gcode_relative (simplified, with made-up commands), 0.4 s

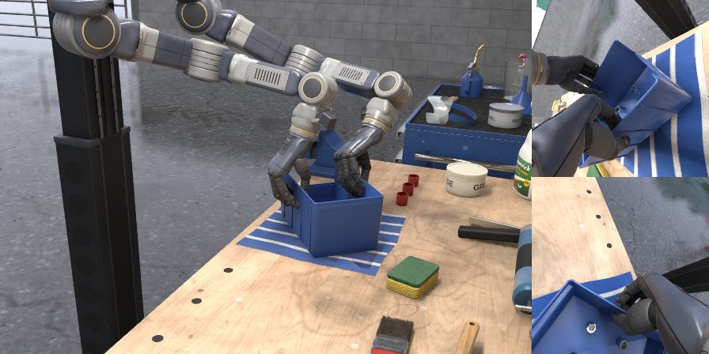R 467 -52 92, 28 12 -95, -73 -62 -29, 1, tips 15 37 124, 20 53 125, 4 53 125, -12 53 122, -27 49 109. L 561 60 92, 27 -23 -94, 76 64 6, 0, tips 16 -35 124, 22 -50 125, 6 -50 125, -13 -49 122, -27 -48 109. Camera 872 -1103 571, -39 85 -35, 91 42 0

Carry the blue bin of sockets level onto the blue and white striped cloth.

T1 G91 G1 X0.3 Y-0.4 Z-0.2 A-0.2 B0.1 C0.2 S14.0
T1 M100 (thumb) 0.0 -5.2 -0.1
T1 M100 (index) 0.8 7.7 0.1
T1 M100 (middle) 0.0 6.6 0.0
T1 M100 (ring) -0.1 8.5 0.0
T1 M100 (little) -0.3 12.9 0.5
T2 G91 G1 X0.0 Y-0.1 Z0.0 A0.0 B0.0 C0.0 S14.0
T2 M100 (thumb) 0.0 5.1 -0.1
T2 M100 (index) -0.8 -9.6 0.0
T2 M100 (middle) -0.4 -8.3 0.9
T2 M100 (ring) 0.9 -10.8 0.1
T2 M100 (little) -0.9 -10.7 -0.1
